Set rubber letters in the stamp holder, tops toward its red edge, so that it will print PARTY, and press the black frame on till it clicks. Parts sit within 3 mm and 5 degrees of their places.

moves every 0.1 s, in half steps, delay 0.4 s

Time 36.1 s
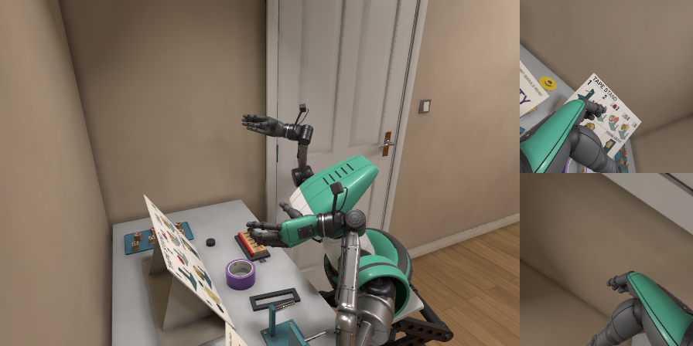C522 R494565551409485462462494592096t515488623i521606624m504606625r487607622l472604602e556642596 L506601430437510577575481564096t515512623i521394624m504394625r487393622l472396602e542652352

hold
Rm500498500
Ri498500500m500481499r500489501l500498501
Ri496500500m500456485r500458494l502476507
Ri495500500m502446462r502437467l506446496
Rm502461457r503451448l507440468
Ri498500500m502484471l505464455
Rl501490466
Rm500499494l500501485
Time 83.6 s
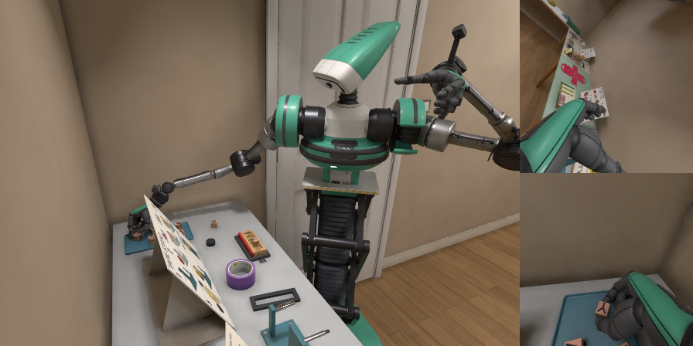C522 R380671517498581441400500502012t515527624i515563626m506543574r490541566l478539560e485614568 L586519418405509469468481593096t515512623i521394624m504394625r487393622l472396602e686567459

R561454486498472500500t502517495i503484495m500500497r500500497l501501497
R579470488494458499500m500500497
R586482492492446498500m500500497r500500497l500500498
R590492495490440498500m500500497l500500498
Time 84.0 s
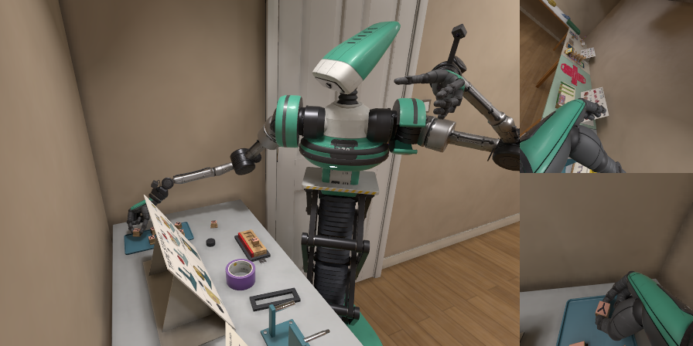C522 R383663516501581441400500499009t515529624i515562625m506544571r490540563l479539557e486613572 L586519418405509469468481593096t515512623i521394624m504394625r487393622l472396602e686567459

R589498499491440496500m500500497r500501497l500500498
R588502503495440497500
R589504507497438497500m500500497r500501498l500501499
R590506509500438500500
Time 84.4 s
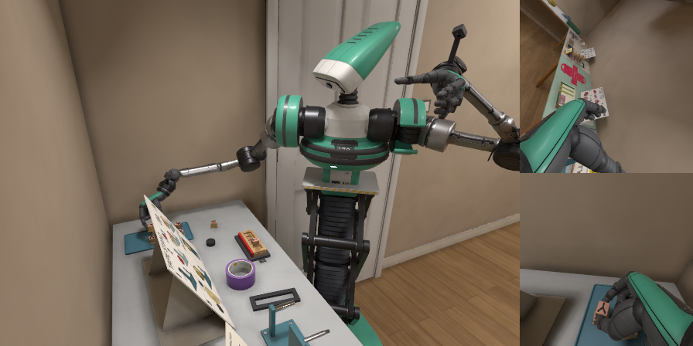C522 R401658515522578442407500464009t515529624i516562625m507544567r490540559l479539553e492613578 L586519418405509469468481593096t515512623i521394624m504394625r487393622l472396602e686567459

R590510511501440502500
R589514513503440505500m500501499r500501499l500501499
R587518515505440505500e500488516
R579524515505446505500e499488514
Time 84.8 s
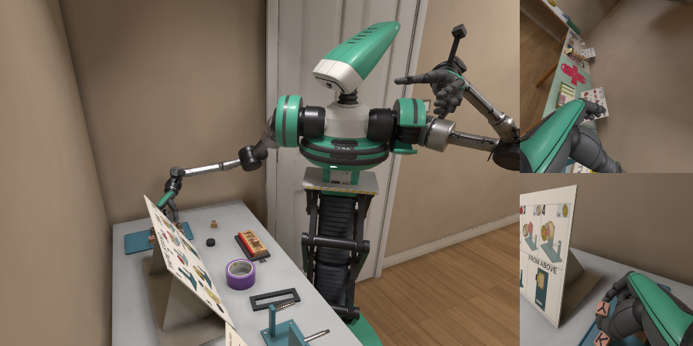C522 R421659516546577455430500429009t515529624i516562625m507544564r490541557l478540552e493612579 L586519418405509469468481593096t515512623i521394624m504394625r487393622l472396602e686567459

R568530516501456502500
R548534514500470502500
R531534509500484500500
R514520503
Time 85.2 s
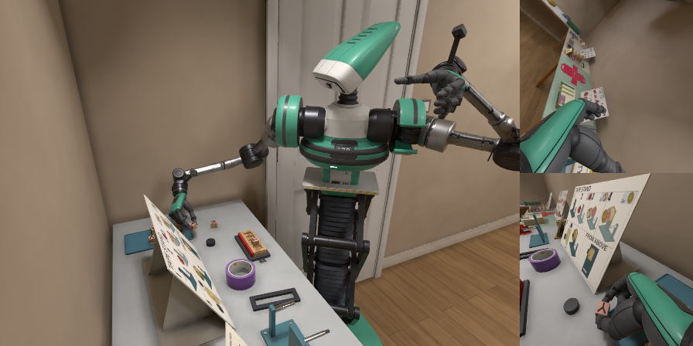C522 R439663520556580479464501407010t515529624i516562625m507545563r490542556l478541551e494611583 L586520418405509469468481593096t515512623i521394624m504394625r487393622l472396602e686567459

hold
hold
hold
R500502500
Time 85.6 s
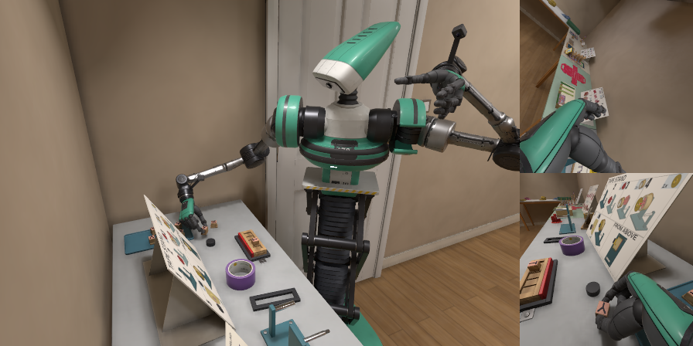C522 R446669523558581487478500402010t515529624i516562625m507545563r490542556l478541551e496611583 L586519418405509469468481593096t515512623i521394624m504394625r487393622l472396602e686567459

R500506500
R500510500t503516495r499501499
R500512500
R500510500
R500508500
R500508500
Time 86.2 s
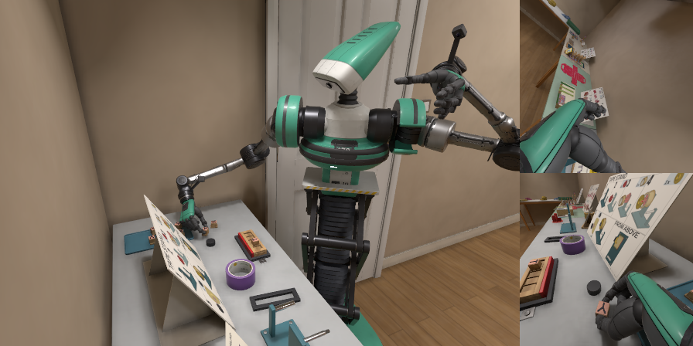C522 R446670523558581487478500402010t515529624i516562625m507545563r490542556l478541551e496612582 L586519418405509469468481593096t515512623i521394624m504394625r487393622l472396602e686567459

R500500500
hold
hold
hold
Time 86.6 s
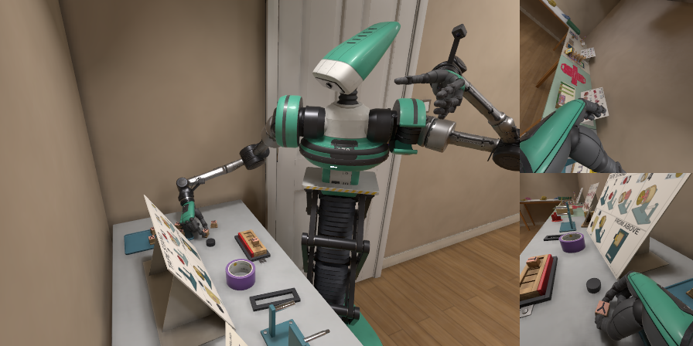C522 R446672523558581487478500402010t517529624i516562625m507545563r489543556l478542551e495612581 L586519418405509469468481593096t515512623i521394624m504394625r487393622l472396602e686567459

hold
hold
Rt501516496i502485495
Rt500508498i500493498
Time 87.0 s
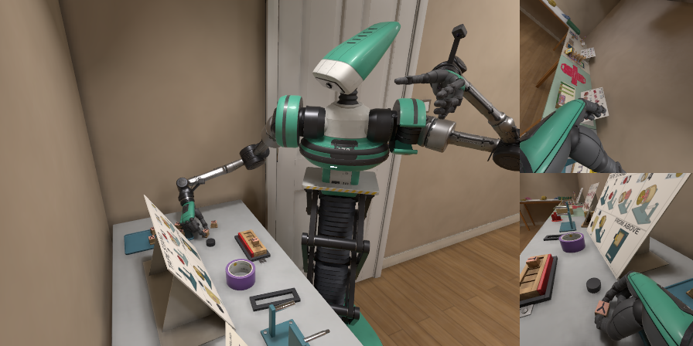C522 R446672523558581487478500402010t517529624i516562625m507545563r489543556l478542551e495612582 L586519418405509469468481593096t515512623i521394624m504394625r487393622l472396602e686567459

Rt500499500i500501500
hold
Rt500499500i500501500
Rt500498500i500502500
Rt500497500i500503500
Rt500494500i500507500m500499505r500499502l500499501
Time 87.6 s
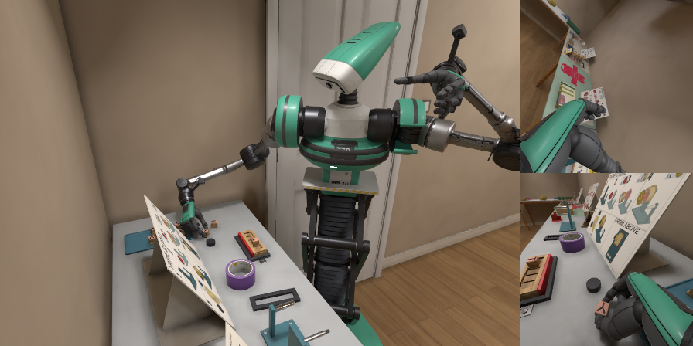C522 R446672523558581487478500402013t517527624i516564626m507545563r489543556l478542551e495612582 L586519418405509469468481593096t515512623i521394624m504394625r487393622l472396602e686567459

Rt499496500i499506500m500500506r500498506l501498505
Rt499498500m500500506r500499504l501499504
Rt499500500m500500506r501497504l500499503
Rm500499505r501498504l500500502
R500498500m500500502
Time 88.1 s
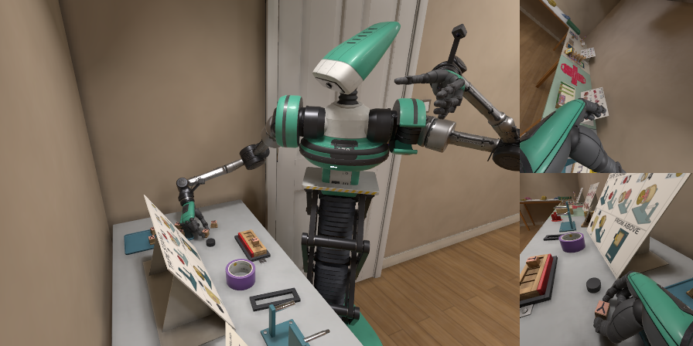C522 R446672523558581487478500402021t516522624i516570626m507544567r490542558l478540553e495612582 L586519418405509469468481593096t515512623i521394624m504394625r487393622l472396602e686567459

R500486500m500500502r500500502l501500502
R500464500r500501501
R478458497505506503500r500501501l500500502
R446468493510518509500r500501501l500500502
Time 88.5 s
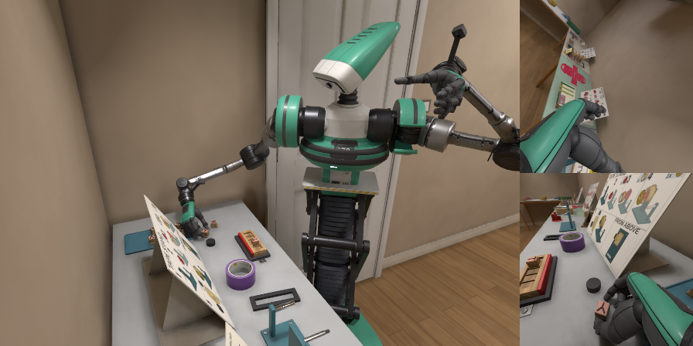C522 R446672523558581487478500402021t516522624i515572626m507543573r491539564l478540556e495612582 L586519418405509469468481593096t515512623i521394624m504394625r487393622l472396602e686567459

R414480491515530514500r499500501
R394486497517538516500
R386486503516542518500
R386482512514546520500
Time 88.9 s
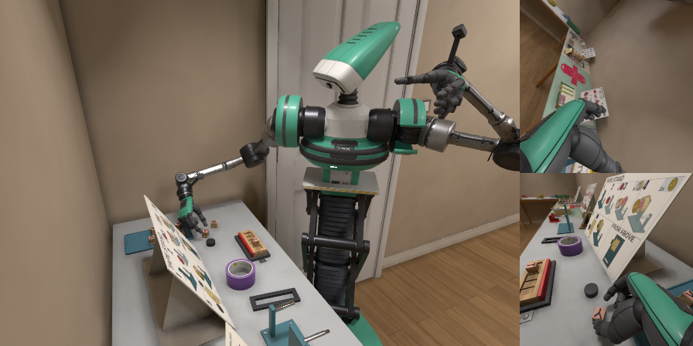C522 R441665522555583487473503404021t516522624i515572626m507543574r491540565l479539559e494610583 L586519418405509469468481593096t515512623i521394624m504394625r487393622l472396602e686567459

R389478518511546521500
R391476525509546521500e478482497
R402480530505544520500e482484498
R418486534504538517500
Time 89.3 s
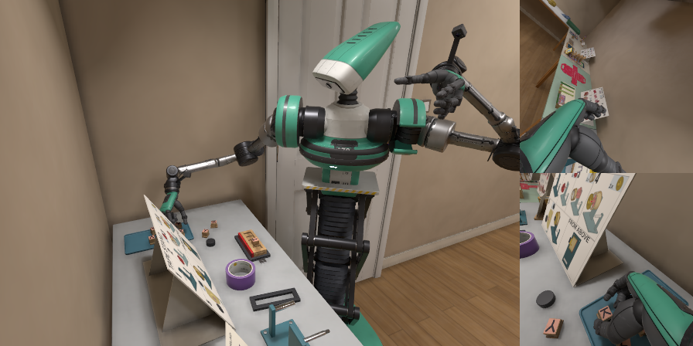C522 R417662522540590483445509417021t516522624i515572626m507543574r490540566l479539559e487607580 L586519418405509469468481593096t515512623i521394624m504394625r487393622l472396602e686567459

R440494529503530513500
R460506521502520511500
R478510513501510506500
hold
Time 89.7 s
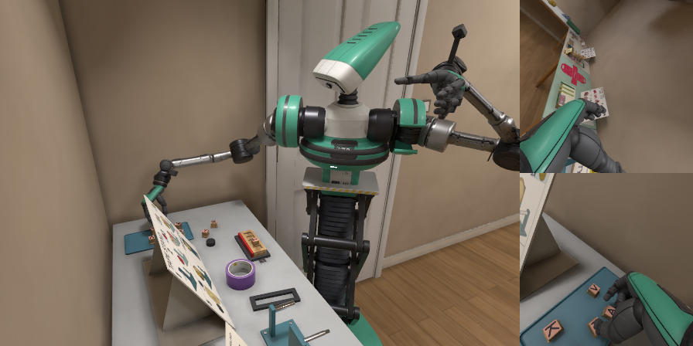C522 R396658528521595478422503438021t516522624i515572626m507543574r490540566l478539559e483604579 L586519418405509469468481593096t515512623i521394624m504394625r487393622l472396602e686567459

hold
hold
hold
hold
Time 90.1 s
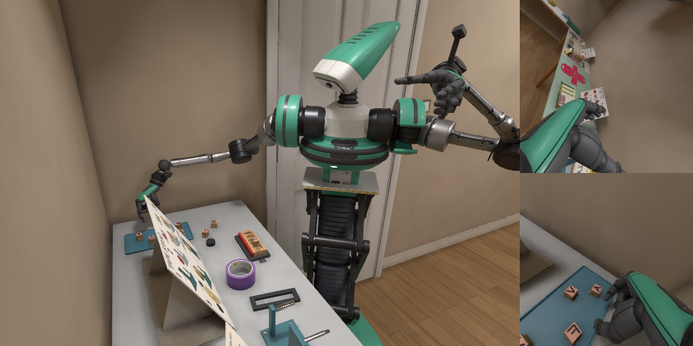C522 R390659531515596477416500445021t516522624i515572626m507543574r490540566l479539559e482604578 L586519418405509469468481593096t515512623i521394624m504394625r487393622l472396602e686567459

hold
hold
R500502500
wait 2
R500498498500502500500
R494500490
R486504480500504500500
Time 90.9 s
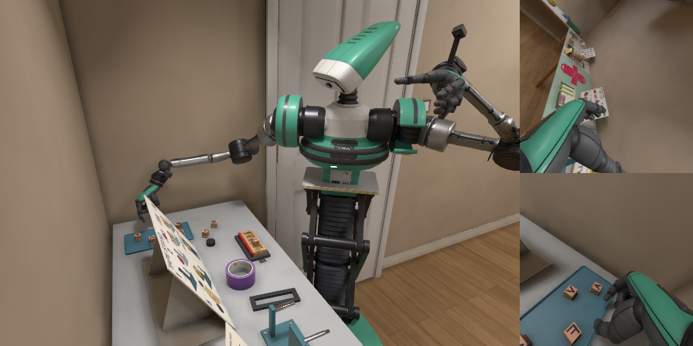C522 R390660531515596477416500445021t516522624i515572626m507543574r490540566l479539559e482604578 L586519418405509469468481593096t515512623i521394624m504394625r487393622l472396602e686567459

R477510468500508500500
R473514460500510500500
R472520456500512500500
R471524458500514502500
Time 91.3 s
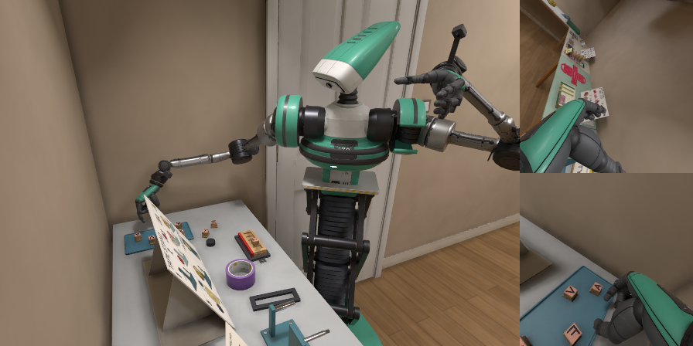C522 R389660530515596477416500446021t516522624i515572626m507543574r490540566l479539559e481604577 L586519418405509469468481593096t515512623i521394624m504394625r487393622l472396602e686567459

R475530465500512502500
R482534473500510500500
R489532485
R496522493
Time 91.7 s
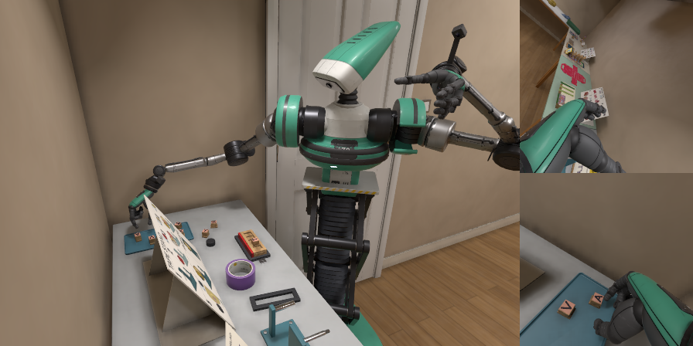C522 R384664521513596476412500453021t516522624i515572626m507543574r490540566l479539559e476604569 L586519418405509469468481593096t515512623i521394624m504394625r487393622l472396602e686567459

R500512498
R500504500
hold
hold
